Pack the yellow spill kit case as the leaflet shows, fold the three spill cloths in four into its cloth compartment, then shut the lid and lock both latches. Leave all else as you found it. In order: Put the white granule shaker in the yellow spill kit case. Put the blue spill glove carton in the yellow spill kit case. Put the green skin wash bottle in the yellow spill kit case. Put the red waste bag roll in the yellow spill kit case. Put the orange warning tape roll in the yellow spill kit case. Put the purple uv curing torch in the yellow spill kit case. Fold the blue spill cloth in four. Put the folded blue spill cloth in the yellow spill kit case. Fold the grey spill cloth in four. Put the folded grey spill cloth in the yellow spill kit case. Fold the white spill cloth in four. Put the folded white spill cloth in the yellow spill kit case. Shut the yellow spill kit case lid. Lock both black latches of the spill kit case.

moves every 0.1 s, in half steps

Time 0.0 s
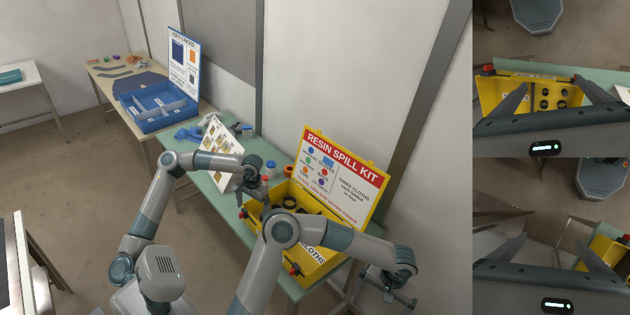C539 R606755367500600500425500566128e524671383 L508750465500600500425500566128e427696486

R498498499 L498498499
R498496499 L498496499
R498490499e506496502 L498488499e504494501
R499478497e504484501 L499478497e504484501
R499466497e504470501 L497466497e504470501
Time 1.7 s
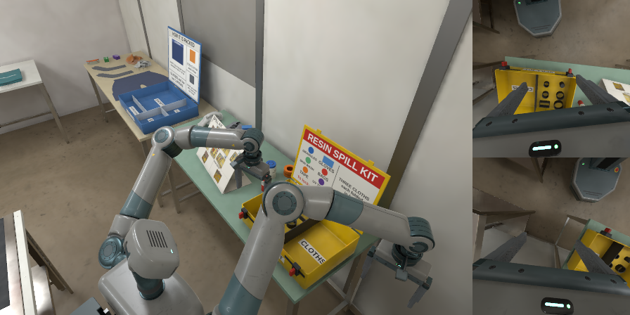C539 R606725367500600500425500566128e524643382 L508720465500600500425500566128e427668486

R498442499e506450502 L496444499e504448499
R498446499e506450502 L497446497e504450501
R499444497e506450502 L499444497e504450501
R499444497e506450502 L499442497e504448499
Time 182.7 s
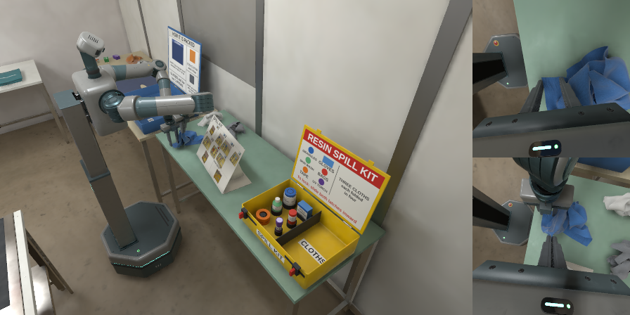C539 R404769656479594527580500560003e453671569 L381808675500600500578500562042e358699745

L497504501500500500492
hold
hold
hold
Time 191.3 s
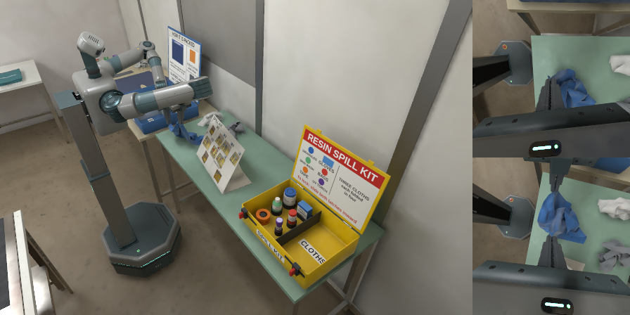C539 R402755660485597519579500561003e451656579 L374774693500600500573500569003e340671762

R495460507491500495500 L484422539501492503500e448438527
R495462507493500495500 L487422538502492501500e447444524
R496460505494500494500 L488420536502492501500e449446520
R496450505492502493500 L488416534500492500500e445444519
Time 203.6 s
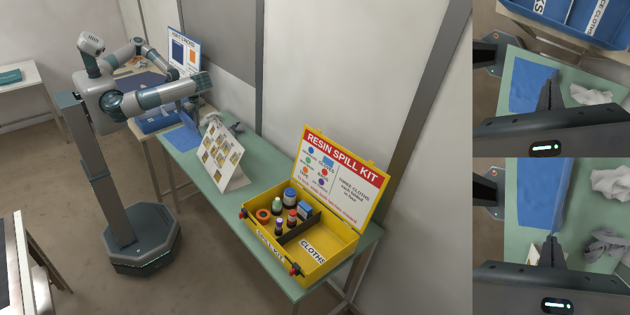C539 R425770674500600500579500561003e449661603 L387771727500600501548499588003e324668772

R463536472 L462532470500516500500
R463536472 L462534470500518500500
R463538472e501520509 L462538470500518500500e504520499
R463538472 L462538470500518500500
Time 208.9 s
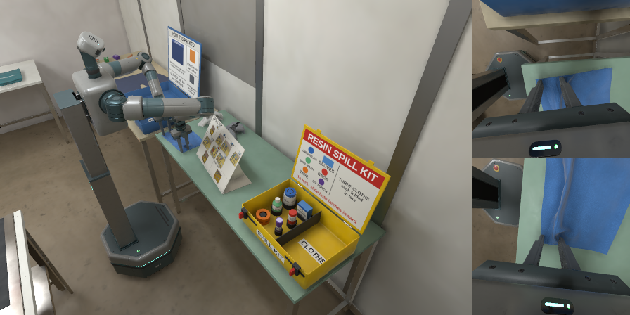C539 R401807656500600501579499561037e450695603 L362807708500600500578500563044e327694770

hold
R497500497
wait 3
R499494497 L498494499
R499488497 L498488499
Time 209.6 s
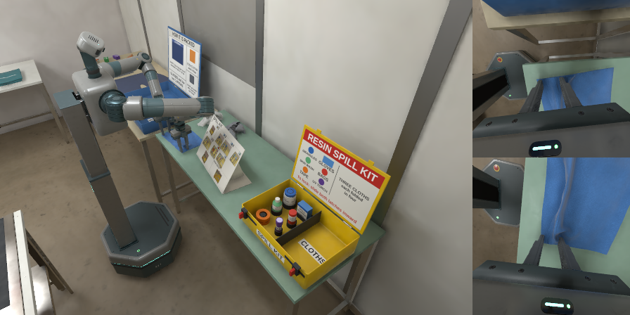C539 R401807656500600501579499561037e450695603 L361807708500600500578500563044e327694770

R498476499 L498476499
R498464499 L501464498
R498452499 L501452498
R500444500500498500500 L502444501500498500500
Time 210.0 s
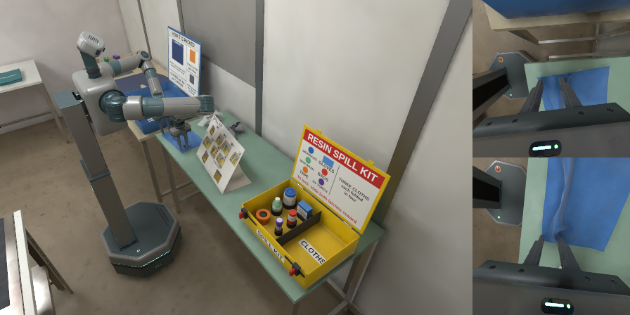C539 R401803656500600501579499561037e451692602 L361803708500600500578499562044e326691771

R501436503500494500500e504444499 L507436505500488500500
R502430505498488499500 L513430506500476500500
R506426508498484499500 L518426508500464500500
R507424511498480499500 L522426510500458500500
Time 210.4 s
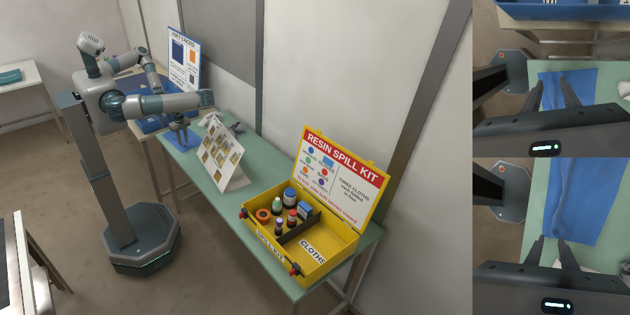C539 R402792657500600500576500565037e451683602 L363792709500600500571499570044e324684772

R509424511500478500500 L523424512500456500500
R509424511500478500500 L525424513500454500500e494450500
R507424509500478500500 L525424513500454500500
R507424509500480500500 L526424511500456500500
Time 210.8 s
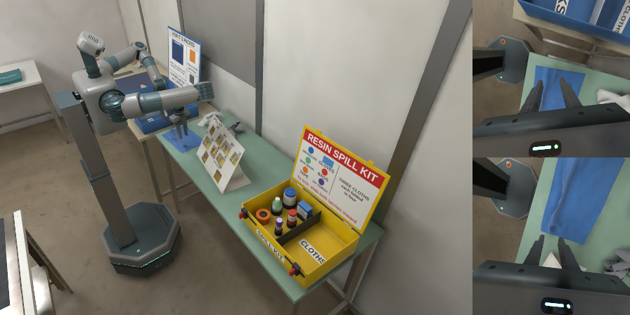C539 R403780659500600500567500574037e451672601 L367780711501600500551499586044e322675773

R507430509500482500500e494442494 L522430510499460502500
R507438509498484499500 L520438509499464502500
R506454508498486499500 L514454507499472502500
R502466505 L511466506500480500500
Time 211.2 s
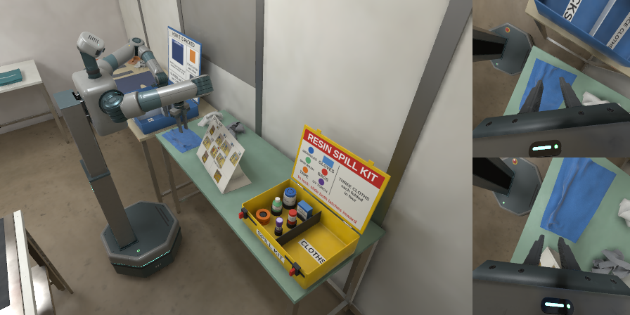C539 R405769661501600500560500580037e450663600 L371769713500600500531500595044e321669773

hold
R501492498500498500500 L502490501
hold
hold
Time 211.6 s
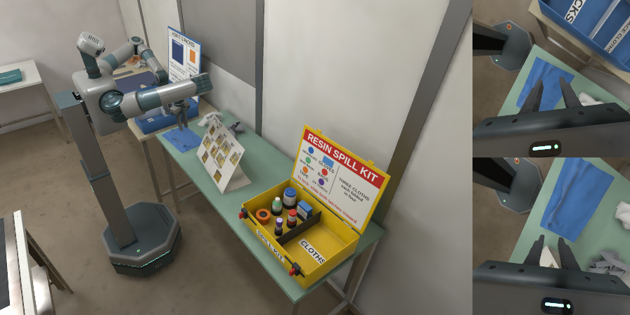C539 R405767661500600500558500582037e450662600 L372767714500600500527500596044e320668773

hold
R493504502500502500495 L498498499500498500500
R489512509500506500500 L497494503500494500500
R476526519500512500500 L495490507500488500500
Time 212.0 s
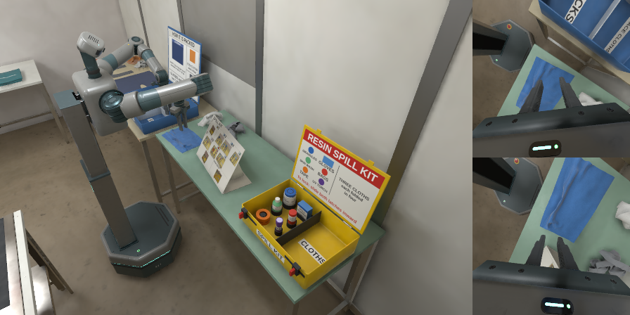C539 R405768661500600500559500581032e450663601 L372767714500600500526500597044e320668773

R466542531500518500500 L494484513500480500500
R454558541500524500500 L492480518500474500500
R447568549502528501500 L490476522501470498500
R443574554502530501500e477568585 L490472524501466498500e472482507
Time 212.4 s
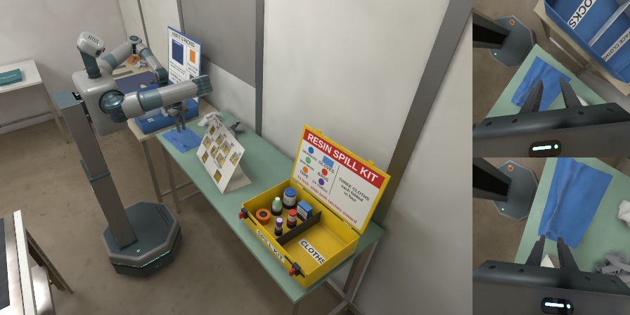C539 R398776667500600499568500573032e448670611 L371764717500600500513500599044e317666774

R442576552502530501500e474570582 L491472525500466500500
R448574546502526501500e474566574 L492474523500464500500
R458570536502522501500 L495478521500464500500
R473564524 L497482516502464501500
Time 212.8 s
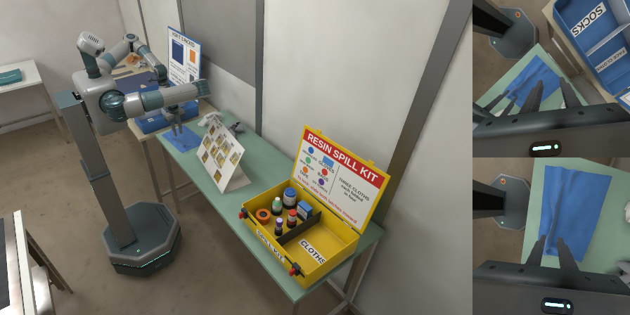C539 R390789676500600500579500562032e443681624 L370760721500600500493500600044e312663776

R483560513 L500484513502464501500
R492556506 L501488509500464500500
R495554502 L501490509500466500500
R497548503 L502490507500468500500
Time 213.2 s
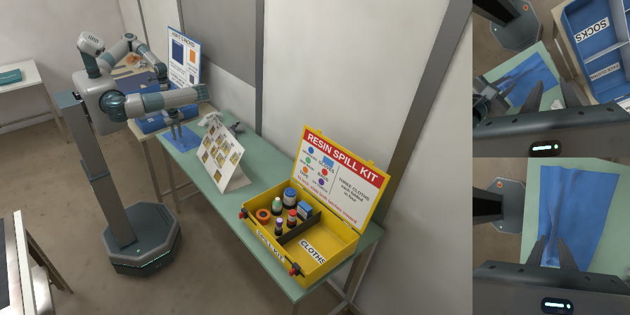C539 R388799678500600500580500560032e442690627 L370758723500600500472500596044e310663776

R495542502 L500492506500472500500
R497530503 L501492504500480500500
R496520499 L499494502500486500500
hold
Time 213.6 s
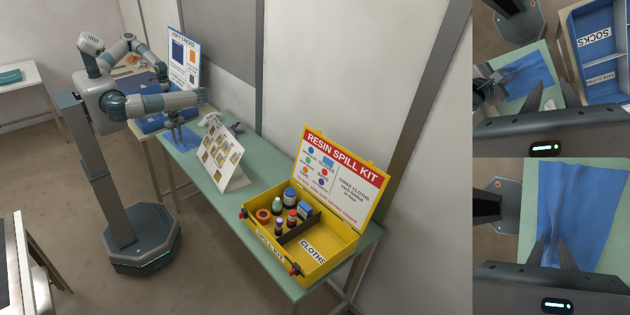C539 R387805679500600500580500560032e440695628 L370757725500600500460500592044e309663777

R499504497
R499500497
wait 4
L499498496
L500498494
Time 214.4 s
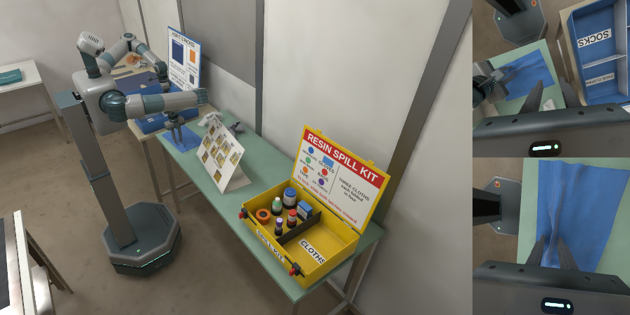C539 R387805679500600500580500560032e440695628 L370757725500600500459500591044e309663777

hold
hold
hold
hold
R499498497500502500481
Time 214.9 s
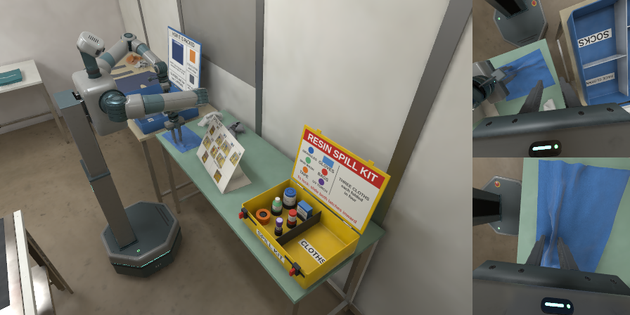C539 R387805679500600500580500560032e440695628 L370757725500600500459500591044e309663777

hold
hold
hold
R499498497500500500487
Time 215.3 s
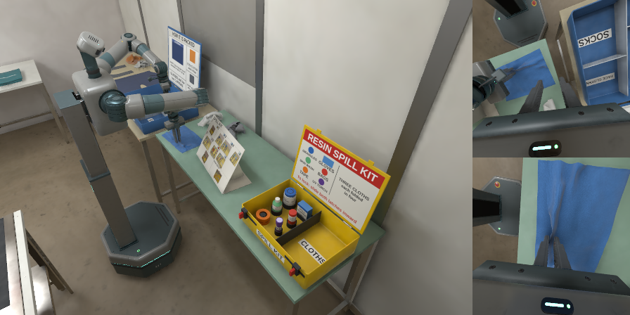C539 R387805679500600500581500559003e440695628 L370757725500600500459500591044e309663777

hold
hold
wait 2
R498490495
R494480494
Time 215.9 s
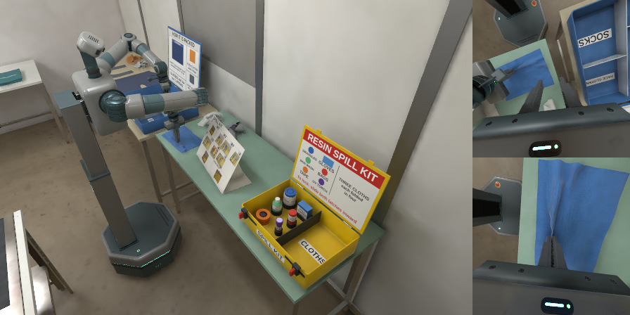C539 R387805678500600500581500559003e440695628 L370757725500600500459500591044e309663777

R489474490
R484474486e501480503
R479478482
R477484481
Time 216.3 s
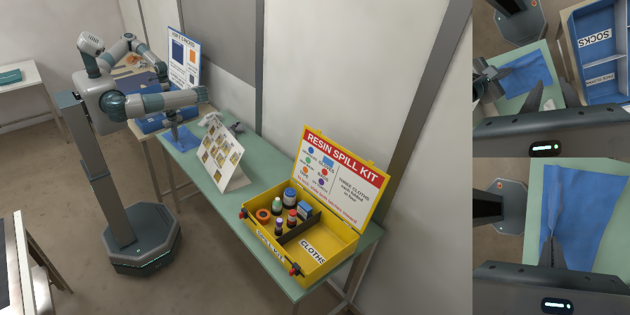C539 R384801677500600500581500559003e441692628 L370757725500600500459500591044e309662777

R476492483
R481496487
hold
hold
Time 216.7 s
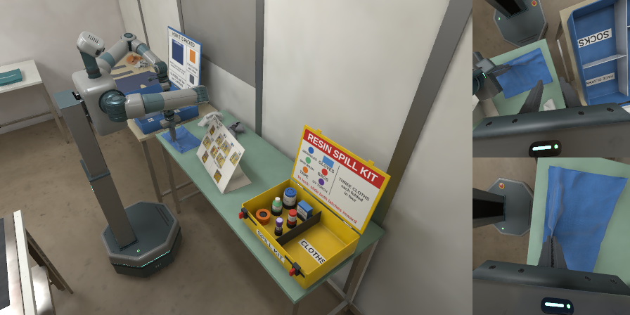C539 R382800675500600500581500559003e440692629 L370757725500600500459500591044e309663777

hold
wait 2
R499500496500500500540
R499500496500500500540
R499498497500500500540
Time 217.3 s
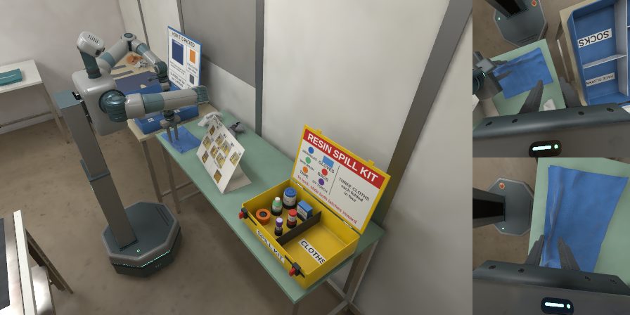C539 R382800675500600500581500559045e440692629 L370757725500600500459500591044e309663777

R499498497500500500515
hold
hold
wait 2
R503496499500502500510 L499500496500498500517
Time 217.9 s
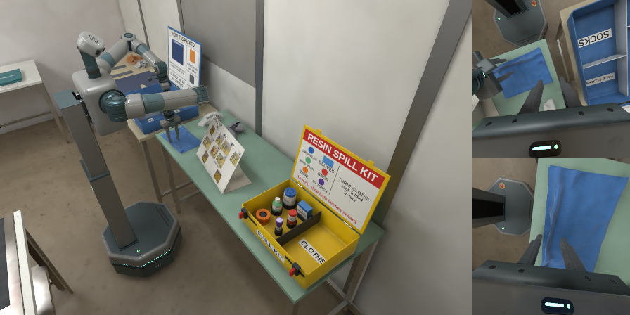C539 R382800675500600500581501559060e440692629 L370757725500600500459500591044e309663777

R504492499500508500500 L498504493
R509482503501516498500 L496510488501496498500
R513476505503524499500 L493518483503496499500
R518468508503532499500 L491524476503494499500e518512498
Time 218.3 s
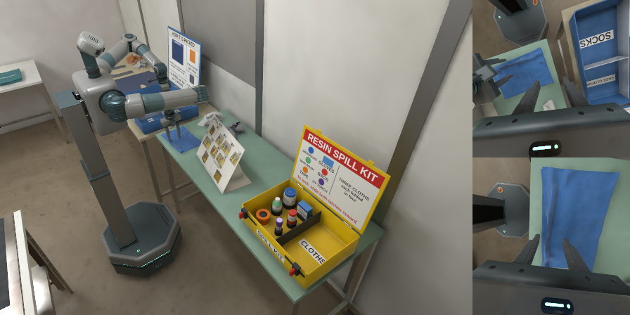C539 R383798676500600500586500551060e441691628 L370759723501600500457500590061e310663776

R525464509500540500500 L490528473503494499500e520510496
R528460512500544500500 L491528471501492496500
R527462514500544500500 L491530471501492496500
R526466515500544500500 L491530470501492496500
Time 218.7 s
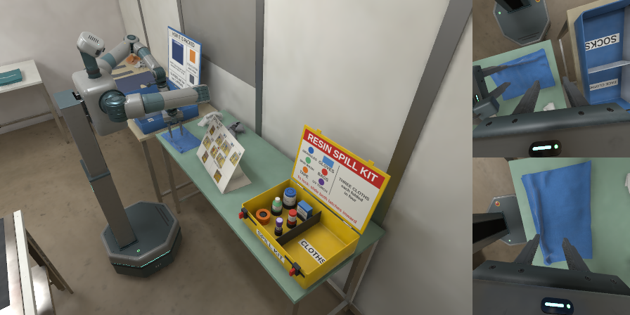C539 R388792678500600500596500529060e443689625 L368764719502600501453500588061e313666776

R526472517500544500500e505484491 L494530468501492498500
R526480517498544499500 L498528468501494498500
R525484519497544501500 L501528466501494498500
R524490521497544501500 L504528465501494498500
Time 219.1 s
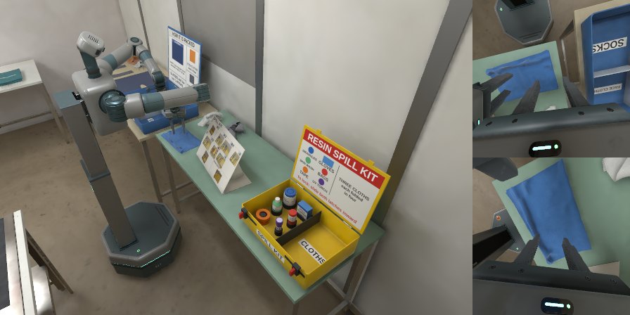C539 R392789681500600499600501504060e443686624 L368769714503600502450500586061e317669775

R524494521497544501500 L505526466503494497500
R524496523497544501500 L506526464
R526498524496544501500 L506526464503496497500
R526498524496544501500 L506526464501496498500
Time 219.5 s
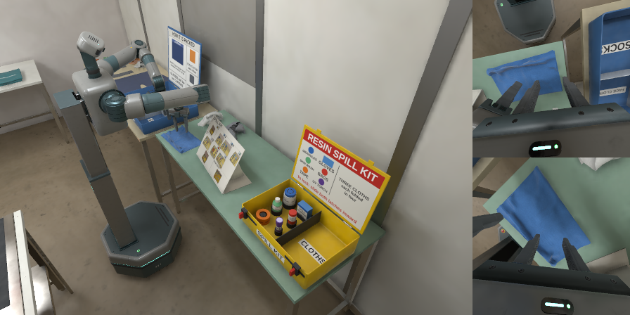C539 R396788686498600497598501479060e443688624 L369774709504600504447499585061e324673772

R525498526496544501500 L506526464501494498500
R523498525497544501500 L508526465
R525498526497544501500 L506526464501496498500
R526498524497542501500e494506511 L508526465501496496500
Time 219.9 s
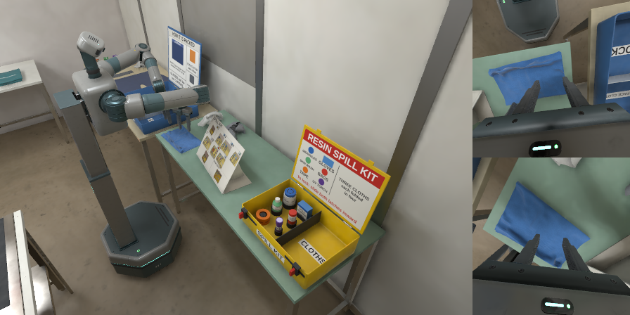C539 R400788690496600496589501455060e443689625 L371778703505600504445499583061e330678769

R525498526497542501500e494504513 L506526464501494496500
R521500524497542501500 L508526465
R517504523497542501500 L508528465501496498500
R516510520497538501500 L513532462501496498500e538528475
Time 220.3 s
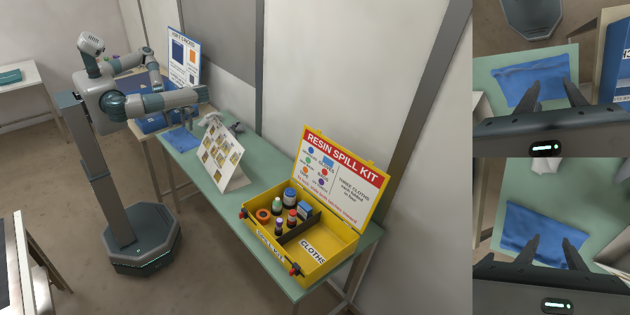C539 R404789694494600495576501435060e442690626 L372783698506600505443500582061e335683766

R513516517498532499500 L516536459
R508522513498524499500 L521542457
R505526510500518500500 L525544453
R502530511500516500500 L529546453
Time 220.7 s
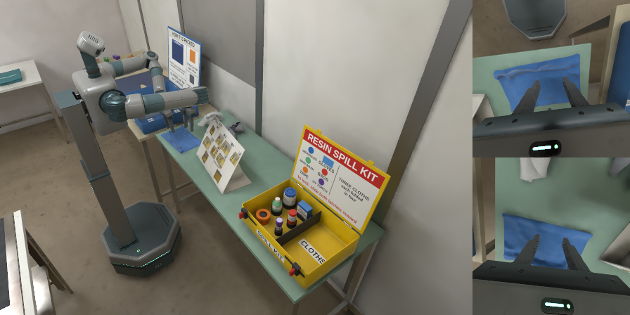C539 R406792697493600494566500425060e441692628 L376790691507600505442500581061e343689761

R499532510500514500500 L529546453
R497532508501514498500 L528544457
R498528506503512499500 L525538464
R499520504503510499500 L518528472
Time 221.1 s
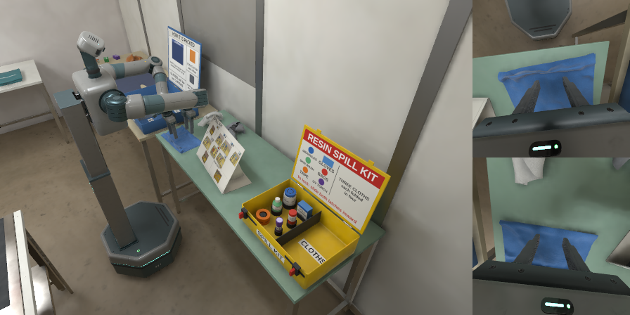C539 R406798699493600495560500420060e439696629 L381798684507600505442500581061e349696754

R499514502 L512518479
R497506501500504500500
hold
L501500498
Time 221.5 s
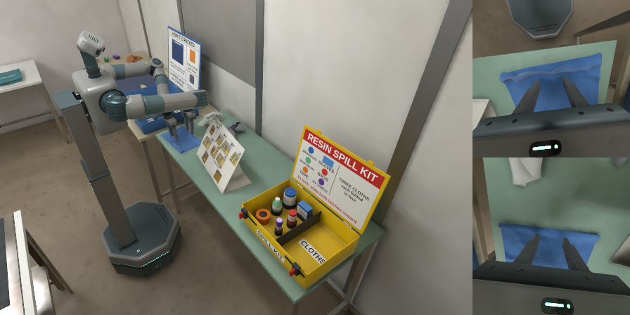C539 R406799699493600496558500419060e439698629 L382799682507600505442500581061e351698752

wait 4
L498498499
hold
L497498501
hold
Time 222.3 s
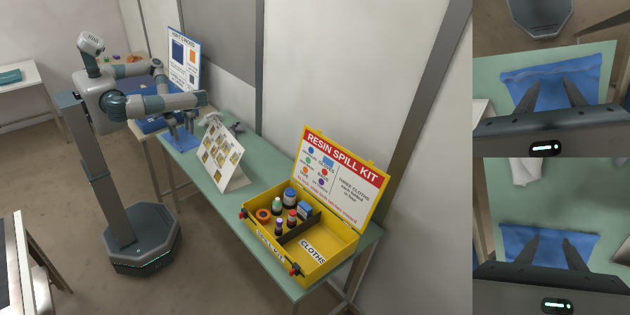C539 R406799699493600496558500419060e439698629 L382799683507600505442500581061e351698752

hold
hold
R499504497 L498502499
R496508499 L498508499
R494520498 L496518499
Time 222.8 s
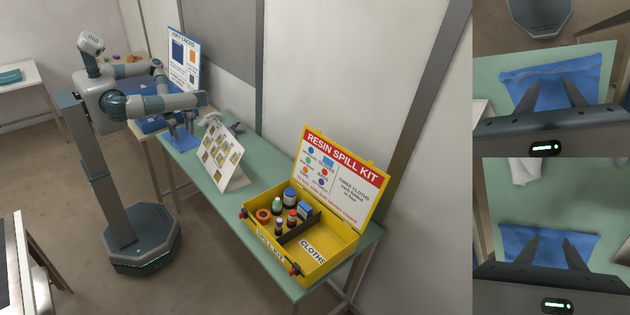C539 R406800699493600496558500419060e439698629 L382800683507600505442500581061e351699752

R492526499 L496526501
R492532499 L496530501
R492530499 L496528501
R494526500 L498524499
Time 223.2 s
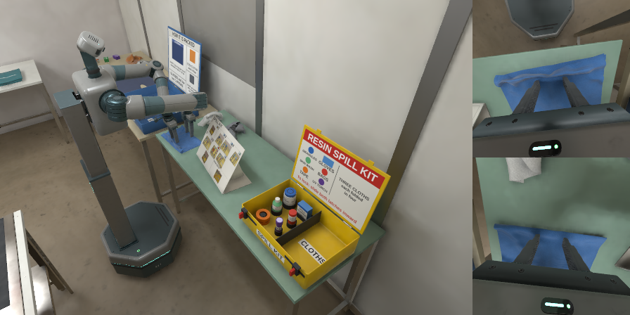C539 R404805699493600495558500419060e438702630 L382805683507600505442500581061e350702752

R496520501 L498520499
R498514499500500500500 L498516499
R499510497 L498510499
hold
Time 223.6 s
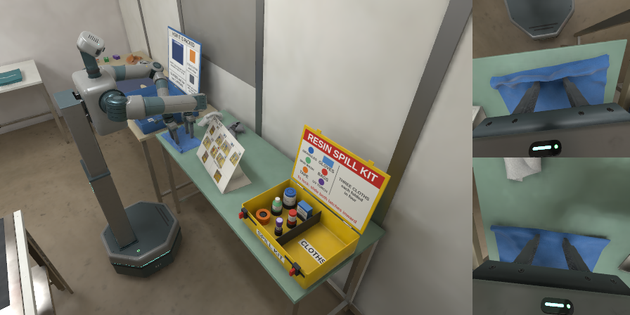C539 R404808699493600495558500419060e437704631 L382808683507600505442500581061e350704751

hold
R499502497500500500490 L499502497502500501490
R499502497500500500490 L499502497502500501490
hold
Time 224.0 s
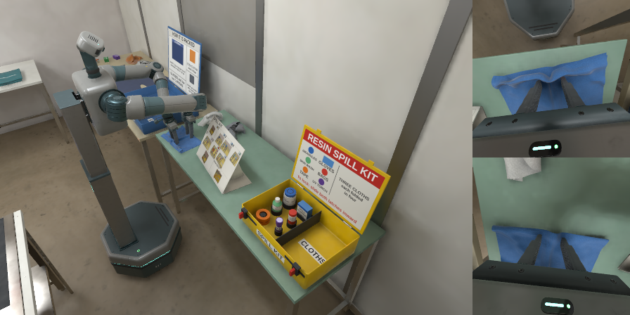C539 R404808699493600495558500419050e437704631 L382808683507600505442499581051e350704751

hold
R498502499500500500493 L498502499500500500493
hold
hold
hold
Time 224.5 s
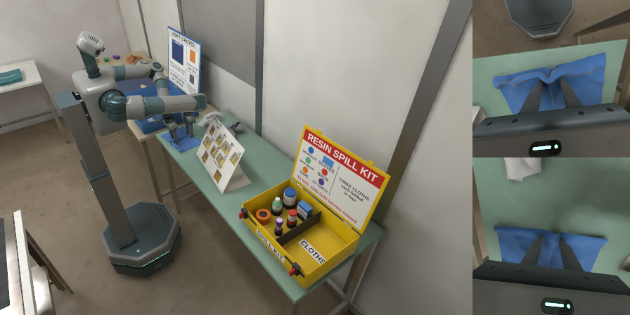C539 R404808699493600495558500419043e437704631 L382808683507600505442500581044e350704751

R499502497499500502492 L498502499500500500490
L498500499500500500490
L498500499500500500503
hold
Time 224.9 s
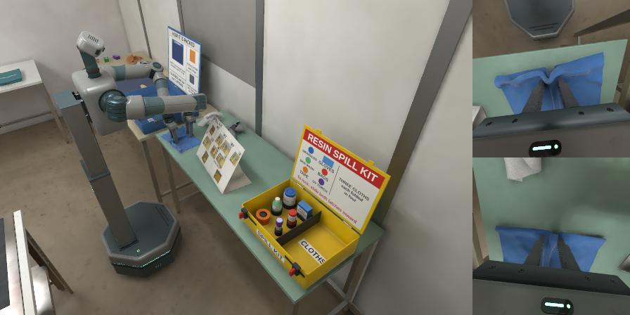C539 R404808699493600495558500419036e437704631 L382808683507600505442500581037e350704751

hold
R499502497500500500492 L498502499503500499490
L498502499503500499490
hold
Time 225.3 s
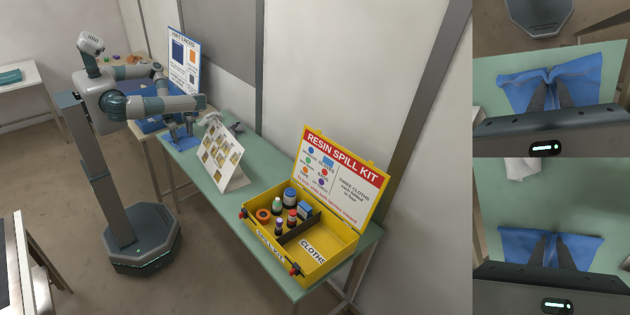C539 R404808699493600495558500419028e437704631 L382808683507600506442500581027e350704751

L498502499500500500500
hold
R499502497500500500492 L498502499500500500492
hold
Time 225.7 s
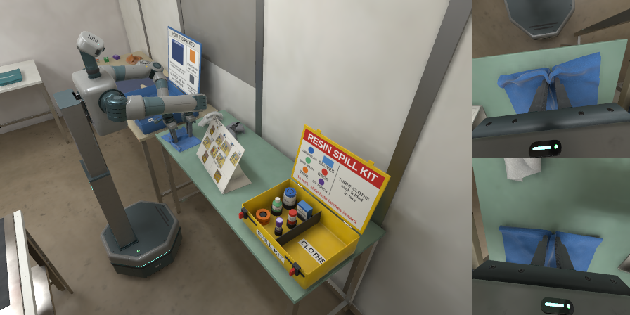C539 R404808699493600495558500419020e437704631 L382808683507600505442500581019e350705751

hold
hold
R499502497500500500491 L498502499500500500492
hold
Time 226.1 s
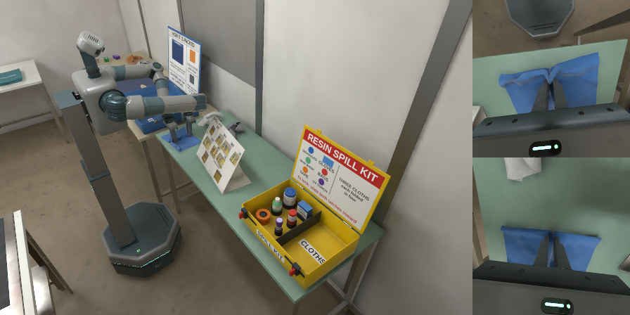C539 R404808699493600495558500419013e437704631 L382808683507600505442500581012e350705751

hold
hold
R499502497500500500494 L498502499500500500494
R499502497500500500494 L498502499500500500494
R499502497500500500495
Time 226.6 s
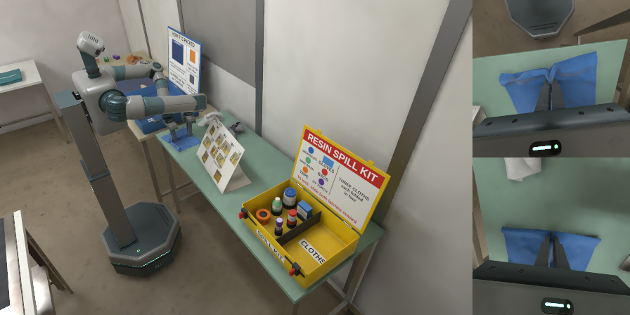C539 R404808699493600495558500419010e437704631 L382808683507600505442500581005e350705751

R499502497500500500495
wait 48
R499498497 L499498497
R499492497 L499492497e508488496
R499482497 L497482497e507482498
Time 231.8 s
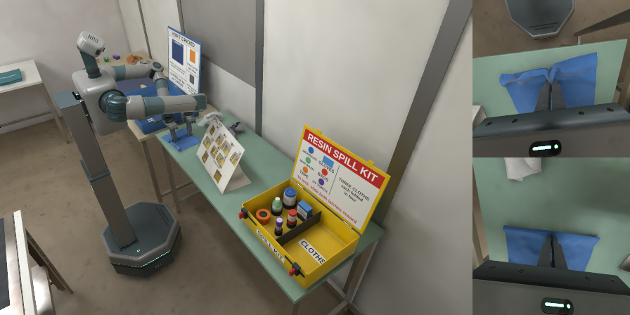C539 R404807699493600495558500419004e437704631 L382807683507600505442500581005e350704751

R499472497 L497472497e506476502
R499462497 L497462497e502472505
R498456499 L499454497e502468505
R498450499 L499452497e502464507
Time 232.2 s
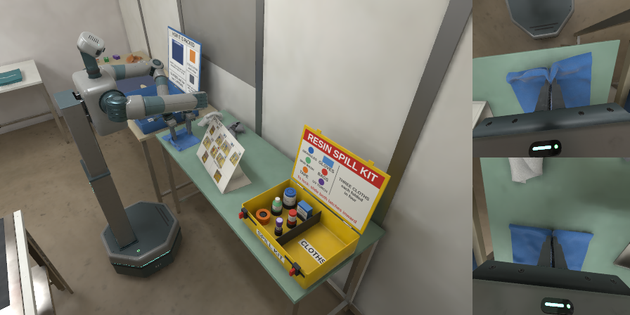C539 R404801699493600495558500419004e438701630 L382801683508600505442500581005e351700752

R500450500 L498450499e500466506
R500450500 L496452499
R500450500 L496450499
R498452499 L499452497
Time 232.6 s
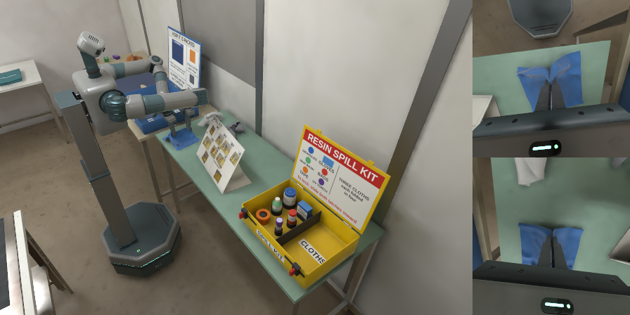C539 R404794699493600495558501419004e439695630 L382793683508600505442500581005e351694753

R499450497498500499500 L499452497
R499450497 L497452497
R501450498 L499450497
R500450500e501468503 L496450499
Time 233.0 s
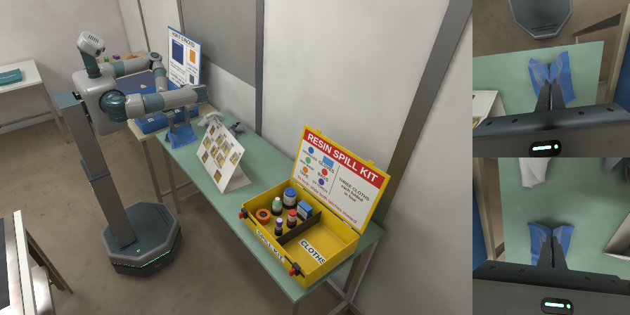C539 R404786699493600495558500419004e440690629 L382786683508600505442500581005e351689754

R498450499e502468501 L498450499
R498452499e502466501 L497452497499502502500
R498452499e503472499 L497452497
R498452499 L497452497
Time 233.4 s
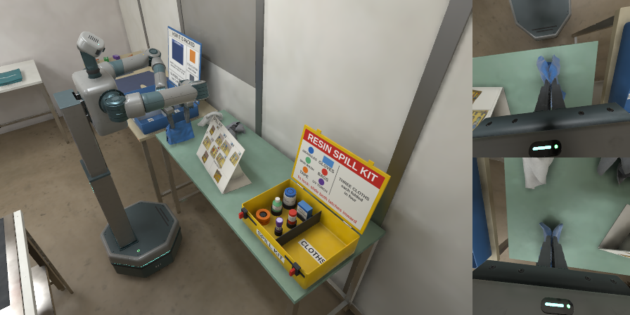C539 R404778699493600494558500419004e441685629 L382778683507600505442500582005e351683754

R500450500 L499450497
R499450497 L499450497
R499450497 L497452497
R500454500 L497454497
